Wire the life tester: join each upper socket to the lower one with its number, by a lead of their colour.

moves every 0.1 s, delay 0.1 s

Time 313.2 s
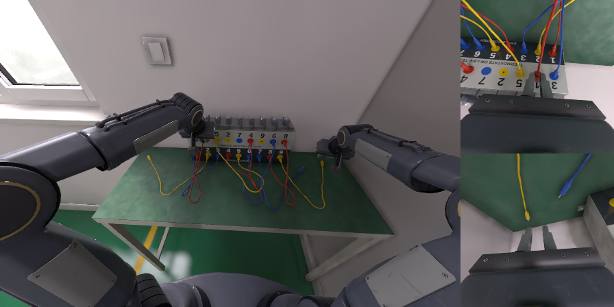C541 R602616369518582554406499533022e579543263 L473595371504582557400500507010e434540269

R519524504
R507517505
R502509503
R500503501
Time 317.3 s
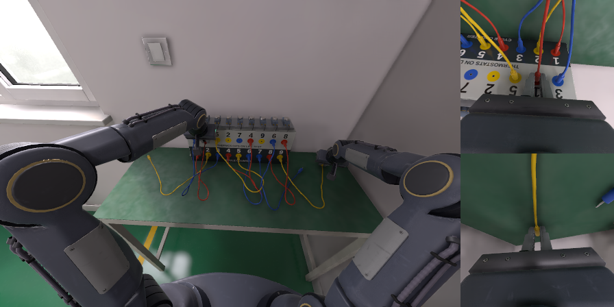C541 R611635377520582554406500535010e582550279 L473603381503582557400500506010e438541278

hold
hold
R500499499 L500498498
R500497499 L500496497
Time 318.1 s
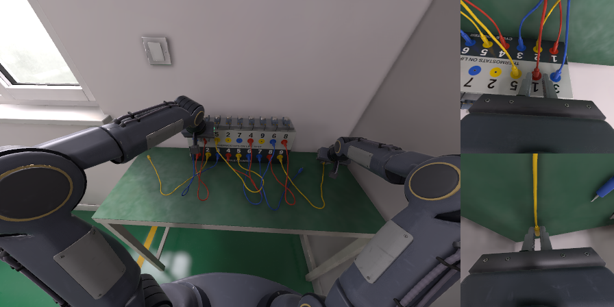C541 R610630377520582554406500535010e582549276 L472598378503582558400501505021e437541275

R465462492500496500500 L450494500506481501500
R456462490500495500500 L439499504507478501500
R450463489500495500500 L434506505506478501500
R447464488500494500500 L433512504504479501500
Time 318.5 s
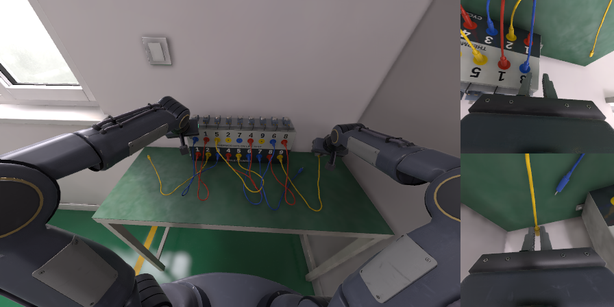C541 R596615373517582555404500530010e578544268 L452596378486576563402500478021e433540269

R444465488500494500500 L432519504502481501500
R444469488500494500500 L435524503499484500500
R442472487500494500500 L439528503497487499500
R441474486499493501500 L443532502495490498500
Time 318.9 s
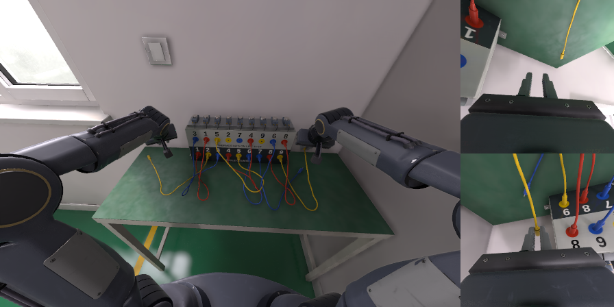C541 R573602369513582556402500522010e575541260 L425604380471576558411500454021e432541270

R439478486499493501500 L448534502494493497500
R438482487500493501500 L455534503495494497500
R439486488500493500500 L465532505496496497500
R445491490500494500500 L480526506498498499500
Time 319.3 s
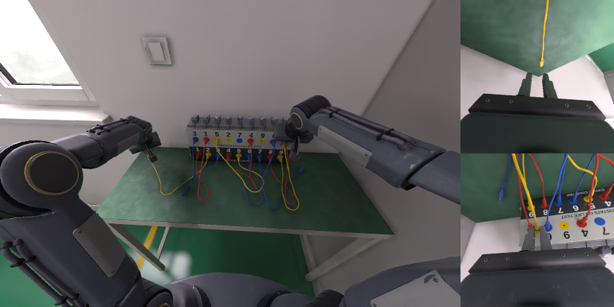C541 R548593364507582557401500512010e573540257 L404619382468581549416500445021e431543279

R458497498500495500500 L491519505
R474504509 L497511503
R490508514 L499504501
R498506510
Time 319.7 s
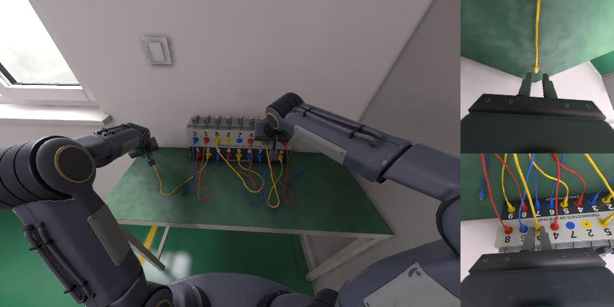C541 R533593365504582557400500507010e569540261 L400626384468582548417500445021e430546285

R501502504
L500499499
hold
hold
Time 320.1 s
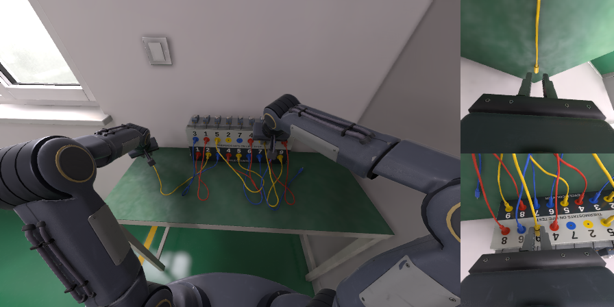C541 R533594367504582557400500506010e568540264 L400626384468582548417500445021e430546285

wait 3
R501500499 L501499499
hold
hold
R501499499 L501499499
hold
hold
R500502501 L499501500
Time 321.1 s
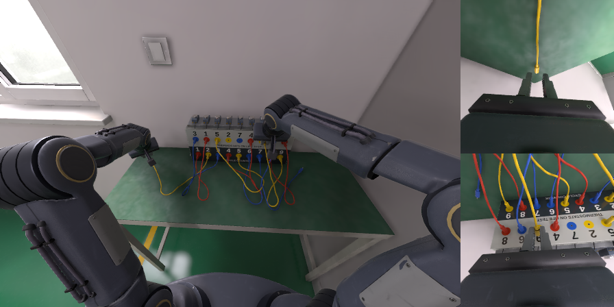C541 R533595367504582557400500507010e568540264 L401626384468582548417500445021e430546285

R500506502 L499504502500499499500
R501514505 L497511506500498499500
R501518508 L496516508500497500500
R501517510 L495517509500497500500
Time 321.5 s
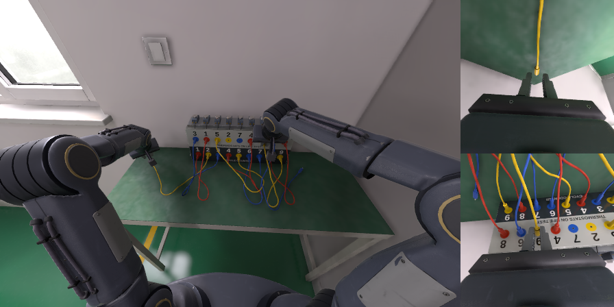C541 R534599369504582557400500507010e567541265 L400629386468582547418500443021e430547288

R500511511 L495514508
R501505512501499500500 L495509505
R501501514502499500500 L498506503500500500478
R502499515503500500500 L500501501
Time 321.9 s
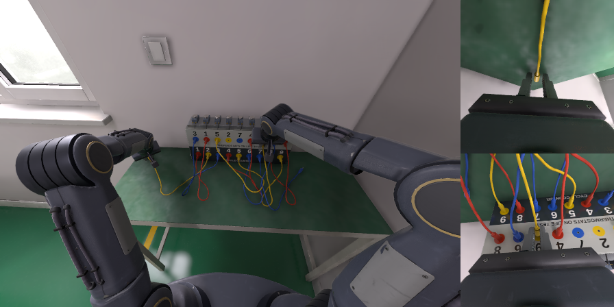C541 R534603373503582557400500506010e566542270 L398635389467582546419500441021e431550293

R501498518505500500500
R502498519506500500500
R502498516
R502498512503500500500
